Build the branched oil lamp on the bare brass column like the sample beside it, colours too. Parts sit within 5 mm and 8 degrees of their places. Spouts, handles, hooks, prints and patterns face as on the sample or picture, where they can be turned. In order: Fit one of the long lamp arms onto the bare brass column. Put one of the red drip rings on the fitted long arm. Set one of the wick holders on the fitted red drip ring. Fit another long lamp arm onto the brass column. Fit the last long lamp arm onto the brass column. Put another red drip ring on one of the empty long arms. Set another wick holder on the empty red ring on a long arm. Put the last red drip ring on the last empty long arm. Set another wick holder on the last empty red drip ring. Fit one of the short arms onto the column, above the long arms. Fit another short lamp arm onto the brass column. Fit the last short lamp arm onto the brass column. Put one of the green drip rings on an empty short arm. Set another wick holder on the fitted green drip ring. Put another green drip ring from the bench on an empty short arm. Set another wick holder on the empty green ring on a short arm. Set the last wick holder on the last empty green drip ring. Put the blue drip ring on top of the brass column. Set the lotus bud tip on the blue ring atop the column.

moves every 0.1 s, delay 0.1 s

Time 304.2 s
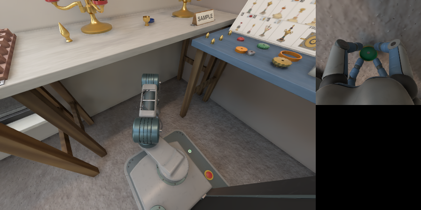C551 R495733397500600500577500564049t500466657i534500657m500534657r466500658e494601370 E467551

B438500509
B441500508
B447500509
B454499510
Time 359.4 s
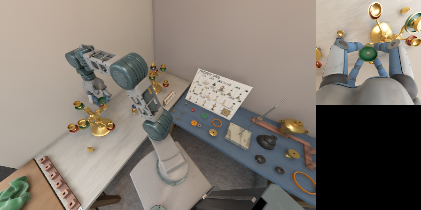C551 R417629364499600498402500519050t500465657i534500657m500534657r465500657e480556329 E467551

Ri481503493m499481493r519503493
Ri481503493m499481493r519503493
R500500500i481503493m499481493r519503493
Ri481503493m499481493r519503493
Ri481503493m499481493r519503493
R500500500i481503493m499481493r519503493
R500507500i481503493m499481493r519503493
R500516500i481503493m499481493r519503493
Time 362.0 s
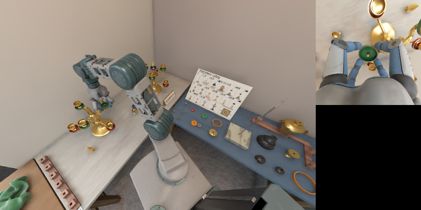C551 R417641364498600498402499519055t500462657i537500657m500536657r463500657e479558330 E467551

Ri507500500
Rt500496500m500505500
R500499500
R500493500
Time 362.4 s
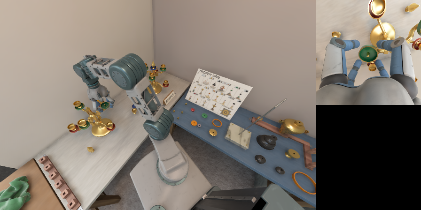C551 R417642364498600498402499519070t500455657i544500657m500544657r456500657e479558331 E467551

R500486500
R506481503500501499500
R514480508500503499500
R528489516501507500500
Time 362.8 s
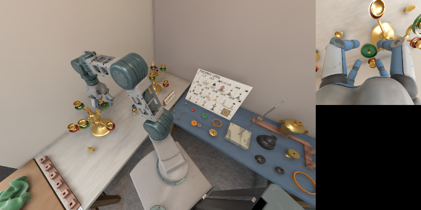C551 R419635365499600498402499520070t500455657i544500657m500544657r455500657e480557330 E467551

R541502523501510500500
R547516526501512499500
R546528526500513499500
R542538524500514499500
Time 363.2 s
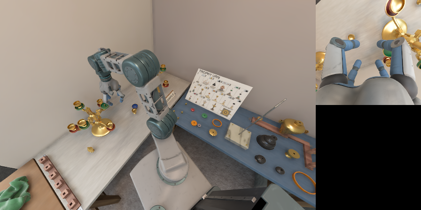C551 R435638374499600500406499535070t500455657i544500657m500544657r455500657e490555331 E467551

R538544522500515499500
R532545518501513500500
R527544515501511500500
R519536510500508500500
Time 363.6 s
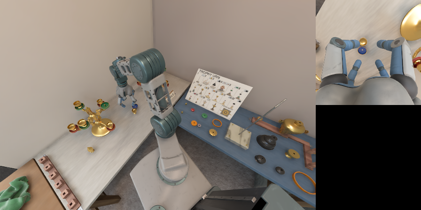C551 R451657383500600500415500553070t500455657i544500657m500544657r455500657e494556336 E467551

R510526506500504500500
R504516502
R501508501501501500500
R500503500
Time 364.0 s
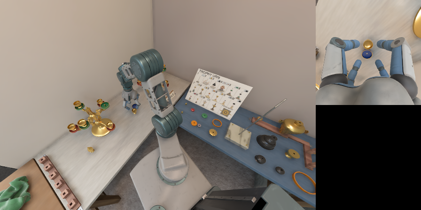C551 R455667385500600500418500557070t500455657i544500657m500544657r455500657e493558342 E467551

hold
hold
hold
hold
R500510500t500505500i495500500m500491500r509500500
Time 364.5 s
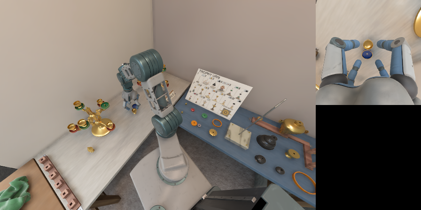C551 R455667385500600500419500558070t500455657i544500657m500544657r455500657e493558342 E467551

R501521500r510500500
R501531500t500505500i495500500m500496500r504500500
R500536500t500505500i495500500m500496500r504500500
R499530500t500505500i495500500
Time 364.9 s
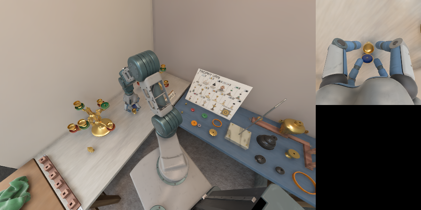C551 R455677385500600500419500558058t500461657i539500657m500537657r463500657e490561345 E467551

R500520500t500502499i497500499m500497499r504500499
R500509500t500506498i491500497m500490497r510500497
R500503500t500502499i497500499m500497499r503500499
Rt500506499i492500498m500493498r507500498
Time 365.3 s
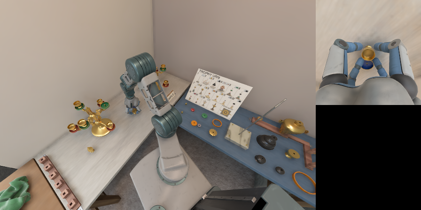C551 R455685385500600500419500558045t500467656i532500656m500531656r470500656e486565349 E467551

Rt500498502i503500502m500505502r495500502
Ri504500502
hold
Rt500505500i497500501m500497501r503500501
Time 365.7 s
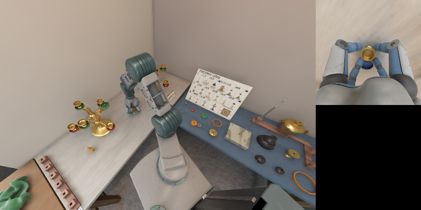C551 R455685385500600500419500558048t500466658i533500657m500533657r467500657e486565349 E467551

hold
Rt500506500i495500500m500495500r505500500
Rt500505500i495500500m500495500r505500500
Rt500505500i495500500m500495500r505500500
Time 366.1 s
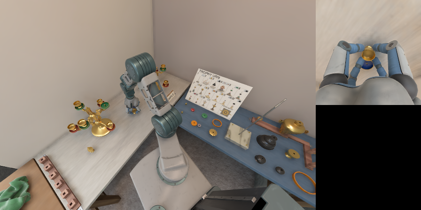C551 R455685385500600500419500558039t500472658i529500658m500529658r471500658e486565349 E467551

Rt500501500i495500500m500499500r505500500
Rt500503498i496500498m500496498r504500498
Rt500508496i490500495m500488495r510500495
Rt500512495i483500492m500482492r517500492
Rt500513494i481500491m500480491r518500491
